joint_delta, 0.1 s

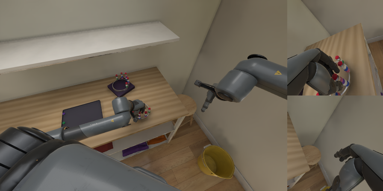R joints 69 70 -65 118 -125 81 -98, 520 -144 1074, 0 0 -100, 96 -28 0, 96, tips 17 -13 122, 29 106 123, 6 107 125, -18 107 121. L joints -6 49 -36 126 12 -56 37, 441 182 876, -1 -1 -100, -95 30 0, 20, tips 17 -28 123, 25 -65 125, 6 -65 124, -13 -41 67. Torso joints 751. Camera 120 28 1500, 58 23 -78, 36 -93 0

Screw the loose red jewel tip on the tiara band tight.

R500500500499499499500500 L473340495470274327704501t500500500i500499500m500500500r500500500
